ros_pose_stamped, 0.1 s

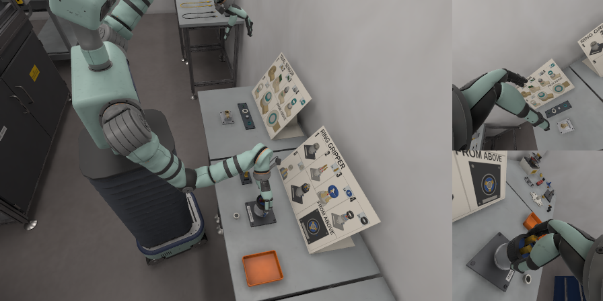R 409 -422 109, 0 0 -100, -22 -98 0, 55, tips 13 4 105, 18 72 105, 3 73 106. L 475 39 545, 0 0 -100, -100 0 0, 81, tips 13 10 103, 18 -89 104, 3 -90 105. Base. Camera 88 -750 960, 26 57 -78, 92 -39 2
right_pose: {position: {x: 0.4087, y: -0.4215, z: 0.1091}, orientation: {x: 0.994, y: -0.109, z: -0.002, w: 0.000}}
right_gripper: {position: 0.0551}
right_thumb: {thumb_x: 0.0129, thumb_y: 0.0044, thumb_z: 0.1046}
right_index: {index_x: 0.0179, index_y: 0.0717, index_z: 0.1053}
right_middle: {middle_x: 0.0033, middle_y: 0.0726, middle_z: 0.1057}
left_pose: {position: {x: 0.4754, y: 0.0390, z: 0.5450}, orientation: {x: -0.707, y: 0.707, z: 0.001, w: 0.001}}
left_gripper: {position: 0.0806}
left_thumb: {thumb_x: 0.0127, thumb_y: 0.0103, thumb_z: 0.1033}
left_index: {index_x: 0.0178, index_y: -0.0890, index_z: 0.1043}
left_middle: {middle_x: 0.0034, middle_y: -0.0895, middle_z: 0.1052}
base: {forward: 0.0000, left: 0.0000, turn_left: 0.000}

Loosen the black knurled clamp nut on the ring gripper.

right_pose: {position: {x: 0.4085, y: -0.4216, z: 0.1092}, orientation: {x: 0.994, y: -0.109, z: -0.002, w: 0.000}}
right_gripper: {position: 0.0393}
right_thumb: {thumb_x: 0.0129, thumb_y: 0.0072, thumb_z: 0.1046}
right_index: {index_x: 0.0180, index_y: 0.0696, index_z: 0.1053}
right_middle: {middle_x: 0.0033, middle_y: 0.0677, middle_z: 0.1057}
left_pose: {position: {x: 0.4750, y: 0.0390, z: 0.5452}, orientation: {x: -0.707, y: 0.707, z: 0.001, w: 0.000}}
base: {forward: 0.0001, left: 0.0000, turn_left: 0.000}
